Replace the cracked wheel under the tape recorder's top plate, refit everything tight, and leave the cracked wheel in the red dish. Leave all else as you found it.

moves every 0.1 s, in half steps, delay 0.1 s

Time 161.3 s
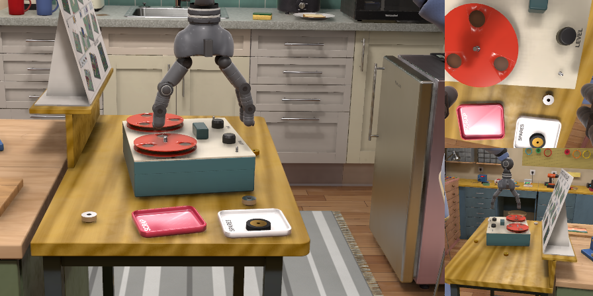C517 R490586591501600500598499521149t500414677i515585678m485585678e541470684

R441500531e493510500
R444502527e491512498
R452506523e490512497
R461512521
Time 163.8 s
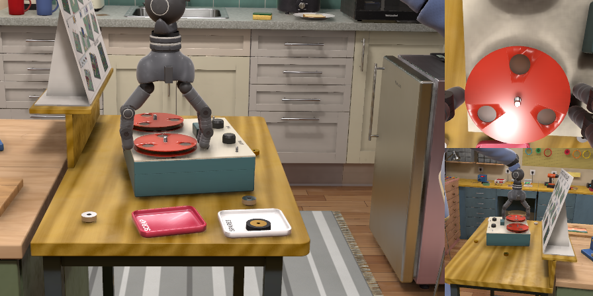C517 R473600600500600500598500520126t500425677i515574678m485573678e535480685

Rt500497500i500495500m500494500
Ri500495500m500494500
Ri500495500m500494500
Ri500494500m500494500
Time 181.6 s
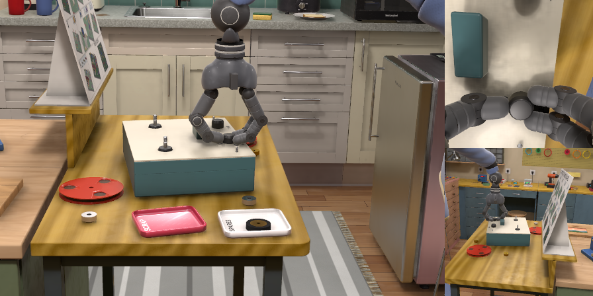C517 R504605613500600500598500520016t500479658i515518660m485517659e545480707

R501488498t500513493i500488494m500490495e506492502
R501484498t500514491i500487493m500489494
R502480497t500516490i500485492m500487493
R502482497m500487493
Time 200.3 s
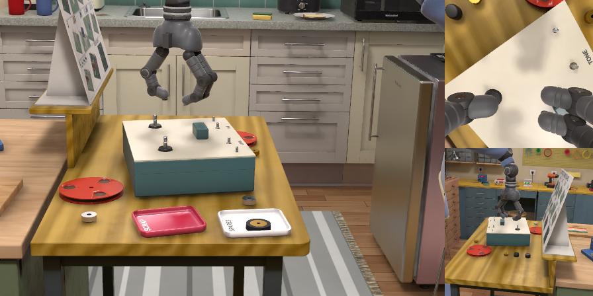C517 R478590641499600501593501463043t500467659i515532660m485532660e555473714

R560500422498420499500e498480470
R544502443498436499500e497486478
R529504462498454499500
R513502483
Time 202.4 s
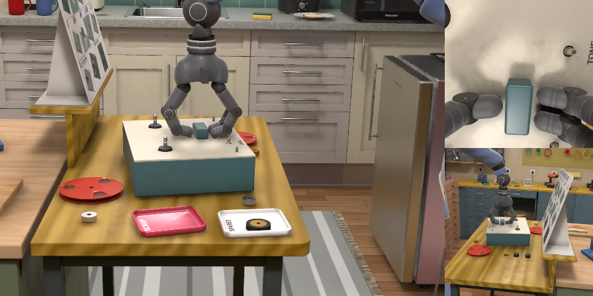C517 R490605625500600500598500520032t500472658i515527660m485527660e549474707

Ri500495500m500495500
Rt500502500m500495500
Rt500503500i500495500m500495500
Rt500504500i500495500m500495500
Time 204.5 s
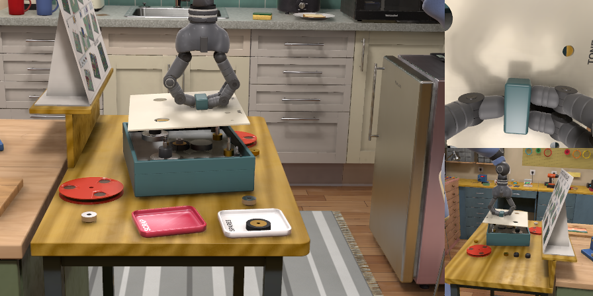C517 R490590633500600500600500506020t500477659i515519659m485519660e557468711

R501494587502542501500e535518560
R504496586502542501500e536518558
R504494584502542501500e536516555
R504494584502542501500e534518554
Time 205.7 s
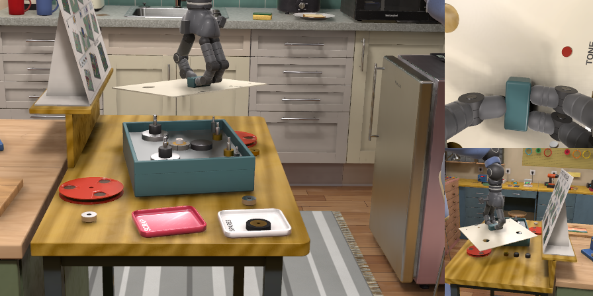C517 R486590688501600499565499424020t500477659i515519660m485519660e578478742

R477494583503540502500e510518520
R478494581503542502500e505518516
R476498580503542500500e501520516
R477512576503538500500e496526515
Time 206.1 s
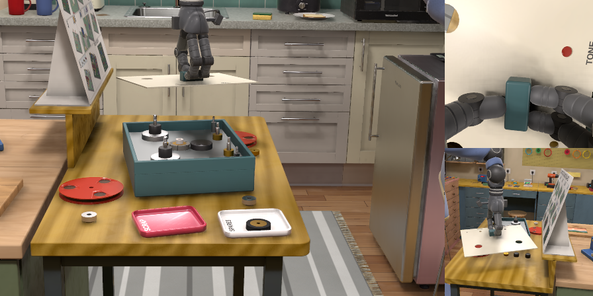C517 R481590706500600499539499408020t500477659i515519660m485519660e581482747

R480532565502532501500e492532517
R487556546503520502500e489538517
R495574524e483544515
R500584507e479548514
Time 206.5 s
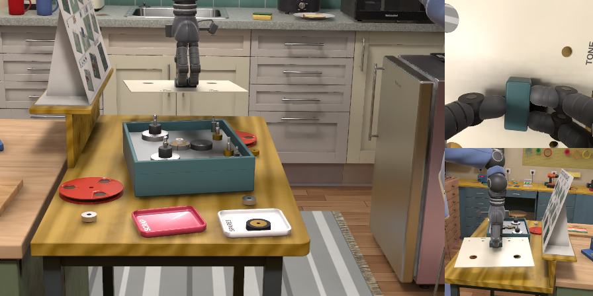C517 R477599719500600499520499402020t500477659i515519660m485519660e580488750

R501580498502498501500e480544513
R504568495e483538509
R504556495e485534506
R502536497e489524504
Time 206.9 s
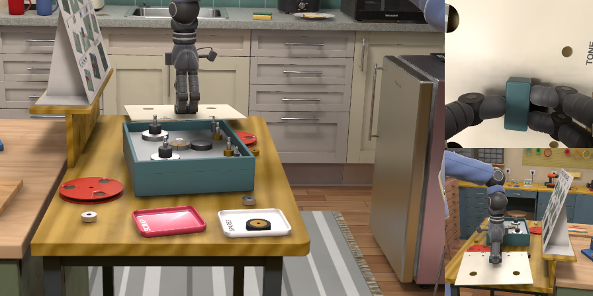C517 R477616719501600500521499402020t500477659i515519660m485519660e576496753

R501522498
hold
R502498497
hold
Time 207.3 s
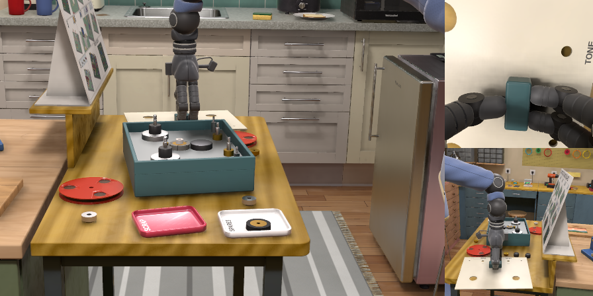C517 R477621720500600500521500402020t500477658i515519660m485519660e575499753

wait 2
R500500497
R500504497e494524508
R501506498e496532512
R503504500e497532513
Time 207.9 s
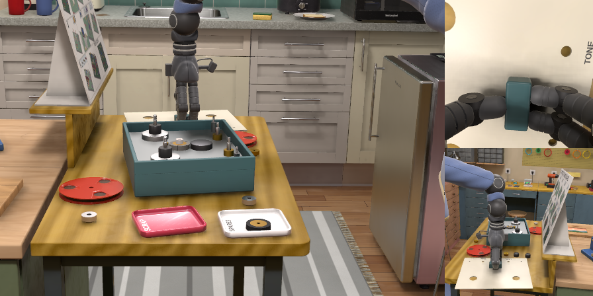C517 R476622719500600500521500402020t500477658i515519660m485519660e575501754

R501494498e496504499
R502494497
hold
hold
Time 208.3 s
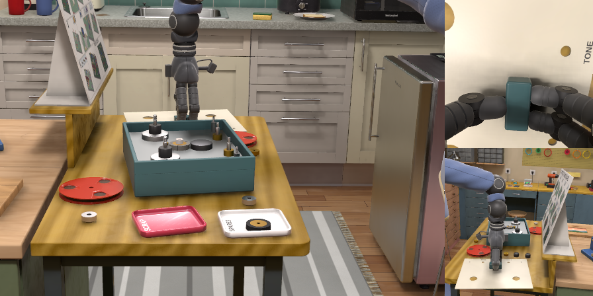C517 R477623719500600500521500402020t500477658i515519660m485519660e575502754

R501494498
hold
R501496498t500512494i500490496m500489495
Rt500505498i500496499m500495498
Rt500499500i500501500m500501500
R501494498t500498500i500502500m500502500
R501492498t500497500i500503500m500503500
R502474497t500497499i500503499m500504499
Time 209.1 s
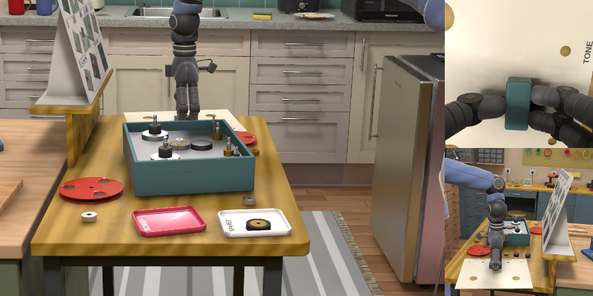C517 R477623719500600500521500402023t500475658i515521660m485521661e575502755

R502450497t500490500i500511500m500511500
R501422498t500491501i500511500m500511500
R501402498e513458487
R501390496t500498500e512450481
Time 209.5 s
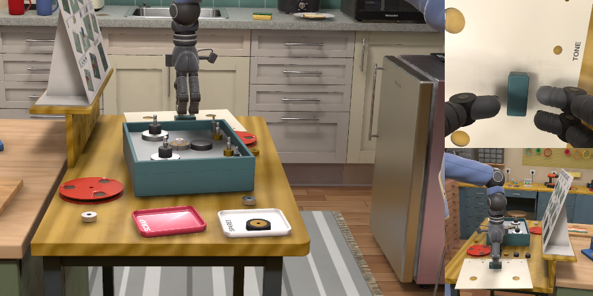C517 R477614719500600500521500402040t500467658i515530660m485530661e577499754

R502388491e510450477
R502400468e499456474
R502418438e491450463
R502448408e482444451
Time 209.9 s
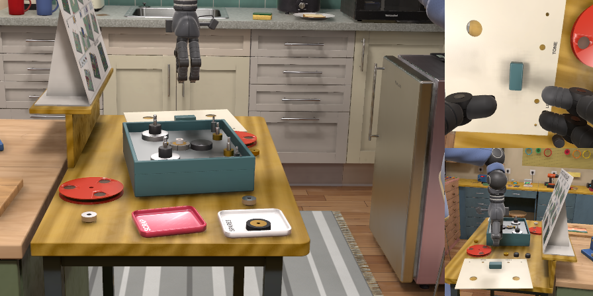C517 R477592717499600500521500402046t500465658i515533660m485534661e580488750

R503476394e474460452
R502492388e465482460
R502498388e463494466
R504498387e461496465
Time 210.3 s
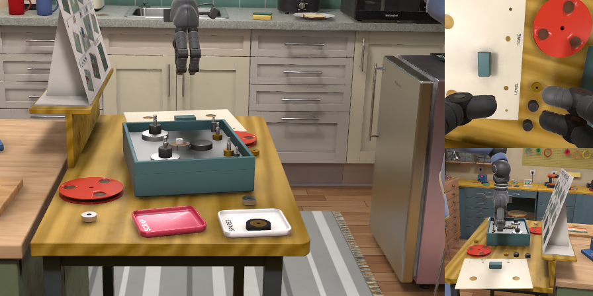C517 R477585697500600501521501402046t500465658i515533660m485534661e576478741

R505498388e460496464
R505498385e458498460
R504498387e457498457
R504498387e457498454
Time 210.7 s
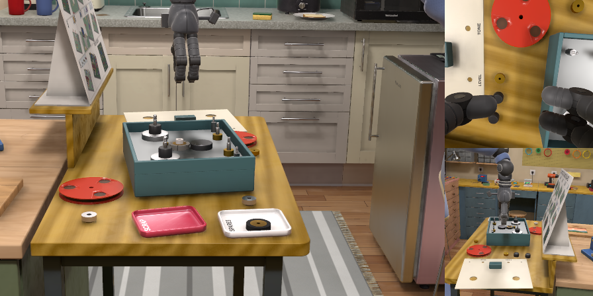C517 R477585673500600501521501402046t500465658i515533660m485534661e568476732

R504496387e457498452
R504496387e455500447
R504498387500502500500e454500445
R504500387e454502442
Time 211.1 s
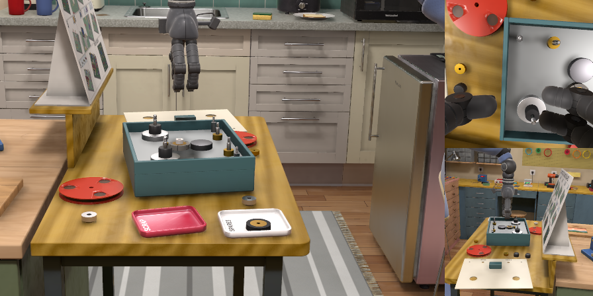C517 R478585650500600501521500402046t500465658i515533660m485534661e559475721

R504508390e454506442
R502530408e454518455
R502554431497500500500e455534470
R502562461e464538488
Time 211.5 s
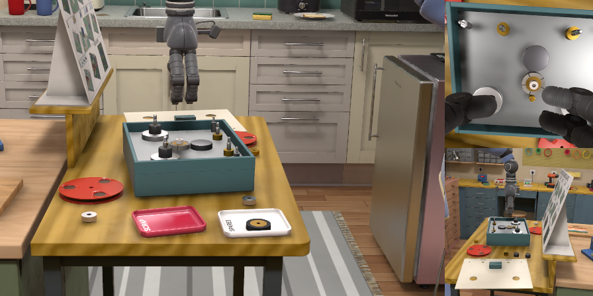C517 R478588628500600501520501402046t500465658i515533660m485534661e549475708

R502552484
R502528497
hold
hold
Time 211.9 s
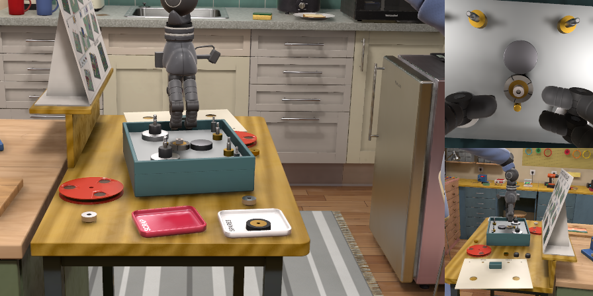C517 R478599623500600500520500402046t500465658i515533660m485534661e544481706

hold
R500516497t500501500i500499500m500499499
R498536499t500501501i500498500
R500548500t500505498i500494498m500496498
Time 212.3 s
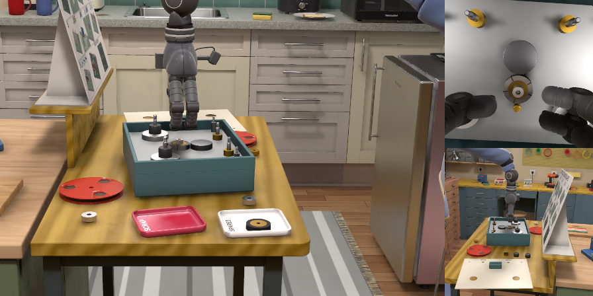C517 R478600623500600500520500402046t500465658i515533660m485534660e543481706

R501546498t500502500i500498500m500498500
R502536497t500499500i500501500m500500501
R502522497t500498501m500501501
R502510497
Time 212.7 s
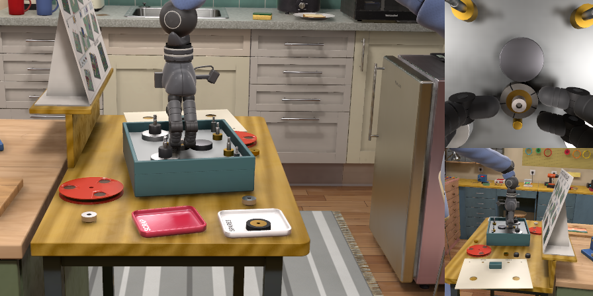C517 R478610623500600500520500402041t500468658i515530660m485531660e540487707

hold
hold
Rt500505500i500496500m500496500
Rt500506500i500495500m500495500
Rt500503500m500495500
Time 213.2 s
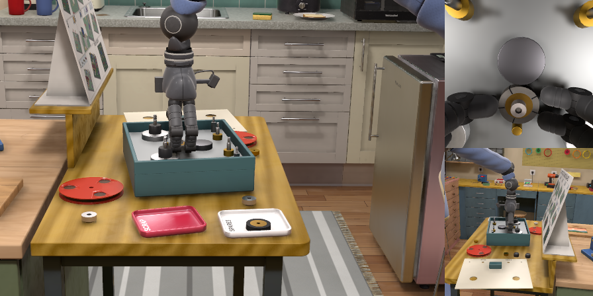C517 R478611623500600500520500402042t500467658i515531660m485531660e539489707

Rt500499500i500495500m500495500
R502498497t500499500i500499500m500499500
Rt500506497i500496498m500497498
Rt500512495i500493497m500494497
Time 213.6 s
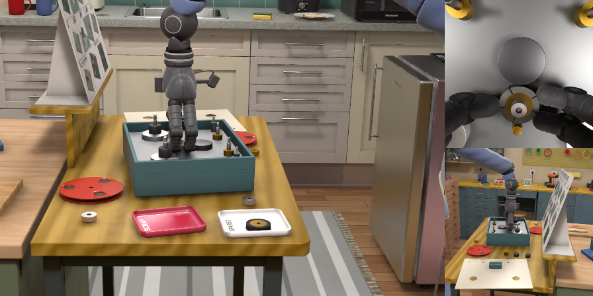C517 R478611623500600500520500402037t500468659i515528660m485526660e539488707

Rt500515494i500490496m500490496
Ri500490496
Rt500514495i500488496m500490497
hold
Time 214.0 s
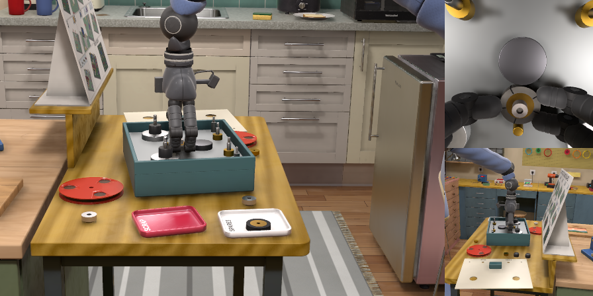C517 R478612623500600500520500402033t500471658i515528660m485525659e539489707

hold
Rm500490496
hold
R502496497
R502494497e501494496
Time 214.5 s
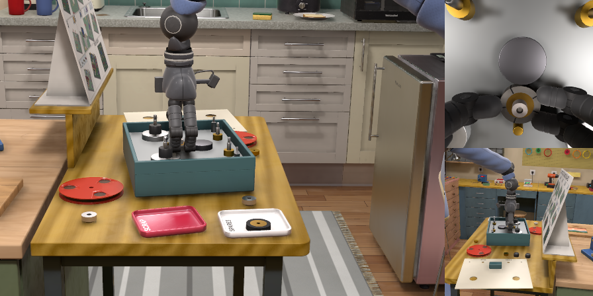C517 R478612623500600500520500402033t500471658i515527660m485525660e539489707

R502492497e501494496
R502490497
R501490498
R501488498
hold
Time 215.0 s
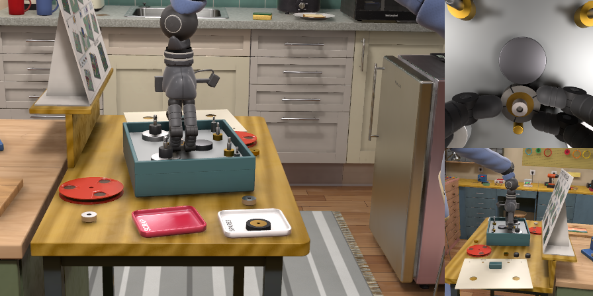C517 R478611623500600500520500402033t500471659i515528660m485525660e540487706

R502490497
hold
hold
R502496497t500507497i500494497m500495498
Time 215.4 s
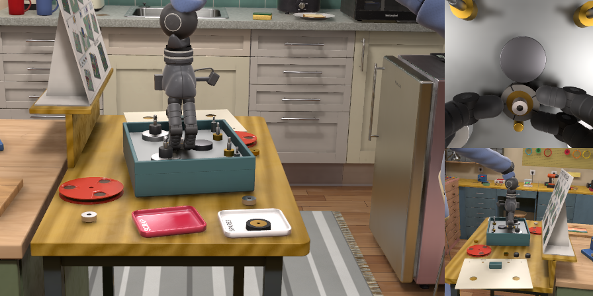C517 R478610623500600500520500402031t500472659i515527660m485524660e540487706

R502498497t500500499i500499500m500499500
Rt500498500i500501500m500502500
R504494498t500497500i500503500m500503500
R503488500500500500500t500496500i500504500m500504500
R501482498t500495500i500505500m500507500
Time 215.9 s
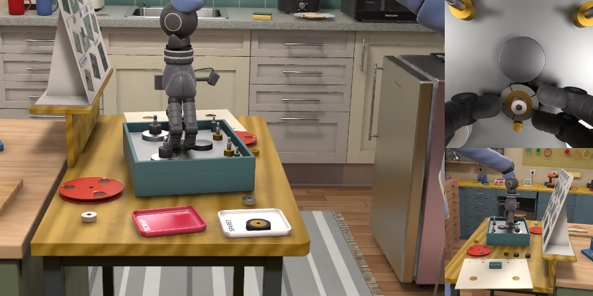C517 R478610623500600500520500402035t500470659i515528661m485526661e540487706

R494486495t500497500i500503500
R488492496t500499500
R490498497m500501499
hold
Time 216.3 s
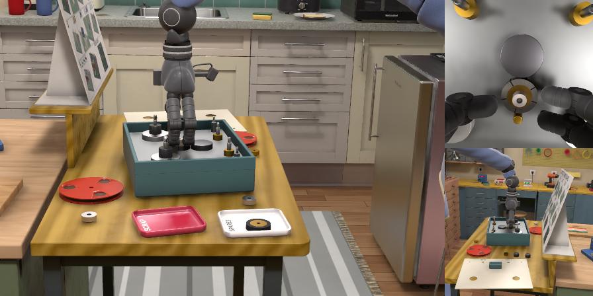C517 R477608623500600500520500402044t500466659i515533661m485532661e540486705

hold
hold
R505496496t500506500i500494499m500495500
hold
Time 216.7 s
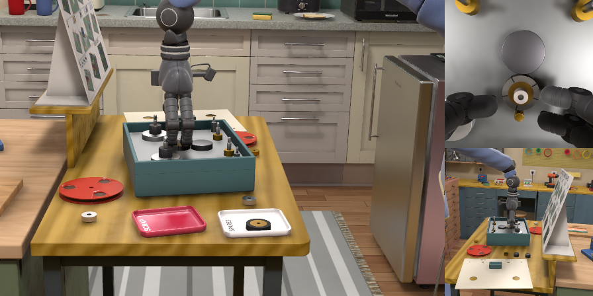C517 R476608623500600500520500402044t500466659i515533661m485532660e540486705

R504498495t500505500
R502498497t500503500i500495500m500495500
Rt500502500i500495500m500495500
Rt500502500i500495500m500495500
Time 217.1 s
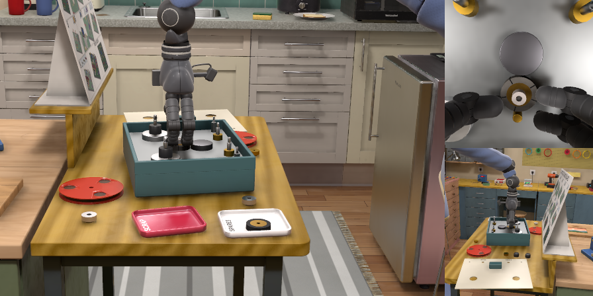C517 R477608622500600500520500402032t500472659i515527660m485527660e540486705

Rt500503500i500495500m500495500
Rt500503500i500495500m500495500
Rt500504500i500495500m500495500
Rt500504500i500495500m500495500
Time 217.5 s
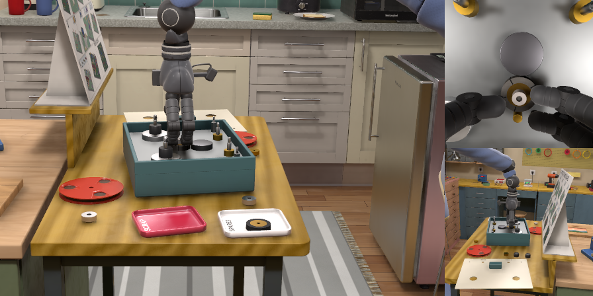C517 R477608623500600500520500402023t500475659i515520660m485521660e540486705

Rt500504500i500495500m500495500
Rt500504500i500495500m500495500
Rt500504500i500495500m500495500
Rt500504500i500495500m500495500
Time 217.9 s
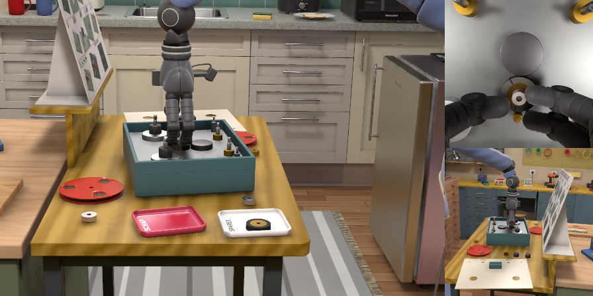C517 R477608623500600500520500402013t500480659i515515660m485515660e540486705

Rt500505500i500500499m500495500
Rt500505499i500501499m500495500
Rt500501499i500498499m500500499
Rt500501498i500495498m500500499
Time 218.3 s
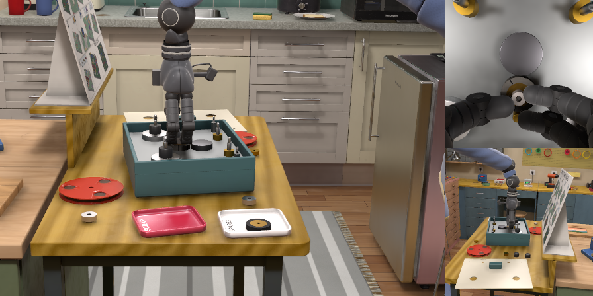C517 R477608623500600500520500402005t500484659i515515660m485509660e540486705

hold
Rt500501499i500496499m500501500
hold
hold
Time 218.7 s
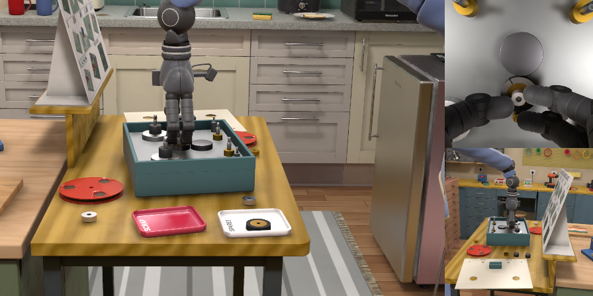C517 R477608622500600500520500402006t500483658i515514660m485509659e540486705

R501476498
R499452502500502500500i500496498
R494430518500514500500t500503499i500495498m500498500e525468507
R489426537500530500500
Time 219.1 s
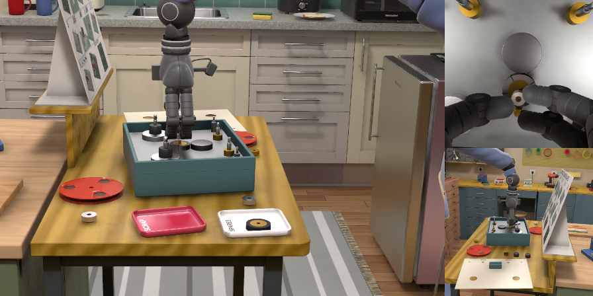C517 R477603623500600500519500402005t500483658i515513661m485510659e541484706

R478444564500558500500
R470472585500582500500t500503499i500495498e526492532
R466492597501596498500m500499499e523496533
R467494596503598500500t500504498e518512539
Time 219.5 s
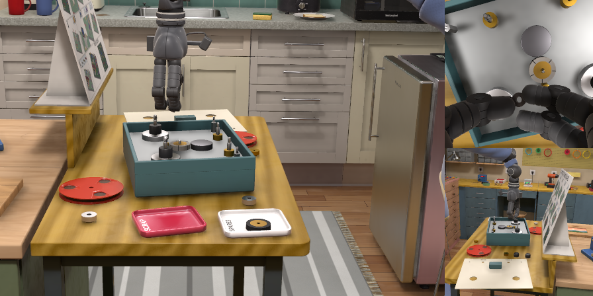C517 R472593636500600499481499402004t500484658i515512661m485508659e548480712

R469498597502598501500i500494497m500498499e512530547
R467502598502598501500t500504498i500496498m500497499e516512532
R467508596502596501500e512512527
R475512572502578501500i500498500m500498500e503522522
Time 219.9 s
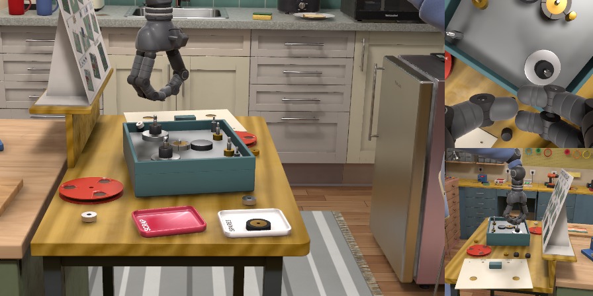C517 R465593657500600499421500438000t500488657i515507658m485506658e552482720

R488508536502542501500t500502500i500498500
Rm500499500
R504496495i500498500m500498500
R502496497500500500500t500502500
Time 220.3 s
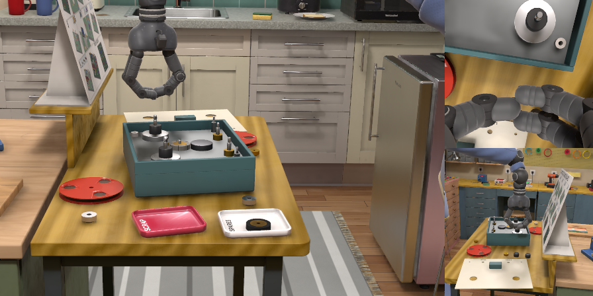C517 R461595667500600500404500470000t500490656i515505658m485505658e553484723

R501482498t500494506i500507506m500506506
R500464500t500467518i500535518m500535518
R501460498502472501500t500441520i500557519m500557519
R501472496502436501500t500445512i500558512m500557512e506472482
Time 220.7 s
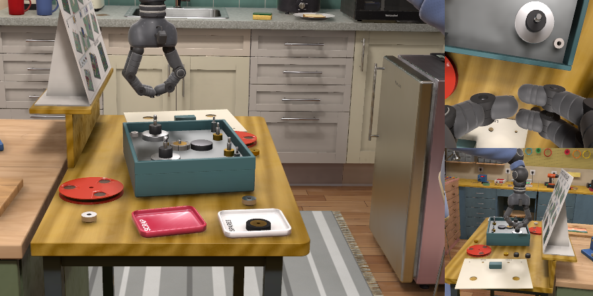C517 R461591667500600499404500471010t500482664i515514666m485513666e554483723

R501486496500410500500t500463502i500538502m500538502e504470478
R502492497500402500500t500483499i500522499m500522499e504474478
R501492498500400500500t500492499i500510499e505476481
R501492498500398500500e504476478
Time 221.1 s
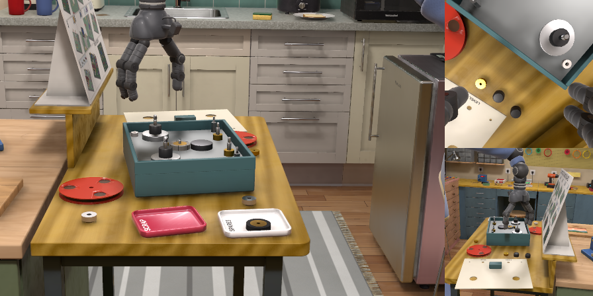C517 R461588667500600500435500424124t500425677i515572678m485571678e556476719

R500490497500398500500e504474475
R500494497500400500500e504476475
R497492498500400500500
R500492497500400500500
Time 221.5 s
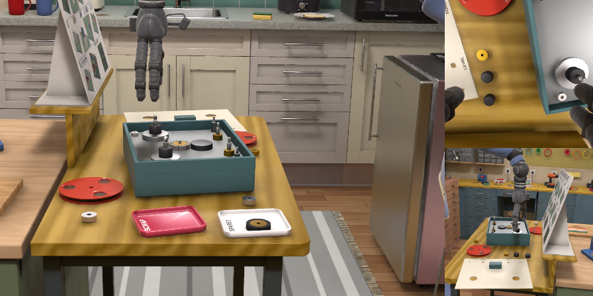C517 R461587667500600500503500400132t500422677i515576678m485576678e558470714

R498492496499400502500e505472471
R497492498499400502500e504470468
R497494498502400501500e502472464
R497494498502400501500
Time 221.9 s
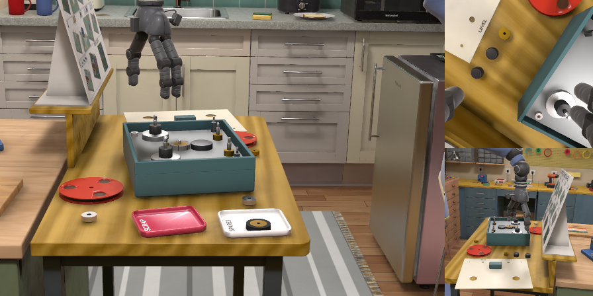C517 R460586667500600499569499428132t500422677i515576678m485576678e559463708

R497496498500400500500e502476464
R496494499500400500500
R497494498500402500500
R497494498499402502500e497494485
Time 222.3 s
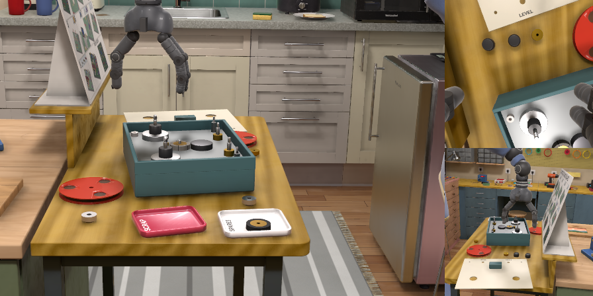C517 R459586667501600500600499493132t500422677i515576678m485576678e560457700

R497496498499404502500e494506498
R496498499500404500500e490510503
R497498498500404500500e488510499
R495496496500406500500e490508497
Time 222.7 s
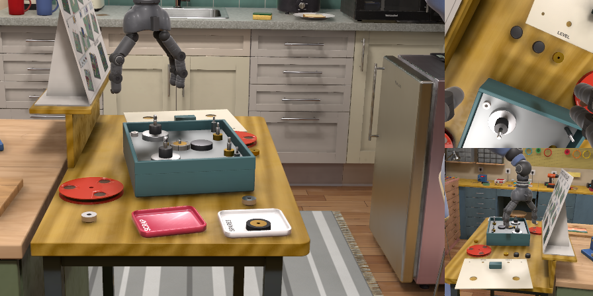C517 R457585667500600500581500559132t500422677i515576678m485576678e560456697

R497496498500406500500e490508497
R497496498500404500500e490508497
R492508497500418500500e482520507
R481536495500452500500e461550521
